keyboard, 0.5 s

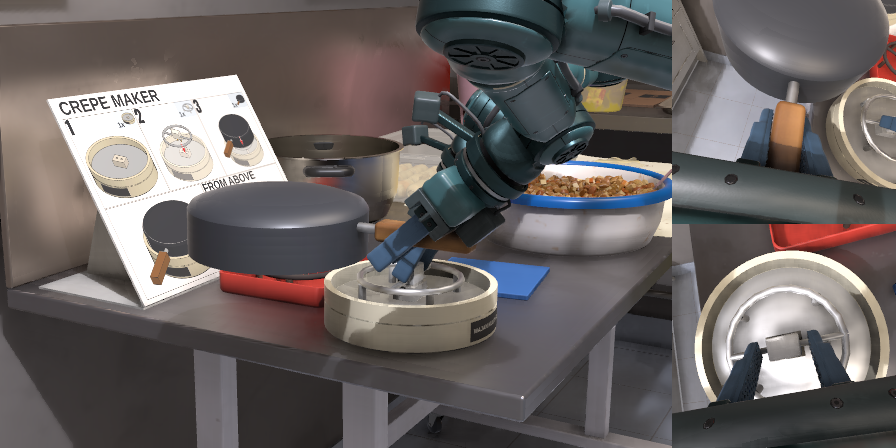R 93 330 1167, -42 88 22, 47 1 88, 48. L 52 258 952, -66 67 35, 47 0 88, 24. Base. Camera 1171, 0 23 97, 100 0 0

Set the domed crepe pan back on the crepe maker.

R> r16 s1 z3 L> d9 f1 w10 x24
